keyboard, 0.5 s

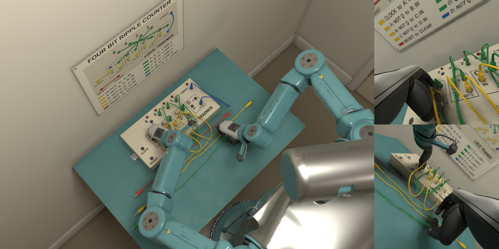R 148 1295 470, 0 100 0, -70 0 72, 4, tips 18 33 107, 18 61 108, 7 43 74. L -99 1322 492, 7 98 18, 89 2 -45, 0, tips 17 -36 104, 19 -55 105, 7 -44 69. Base. Camera 1387, 0 93 38, 100 0 0

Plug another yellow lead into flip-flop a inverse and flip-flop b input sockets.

R> w1 L> a1 r13 w3 i1 thumb -1 1 1 index -1 -2 1 middle 0 0 1
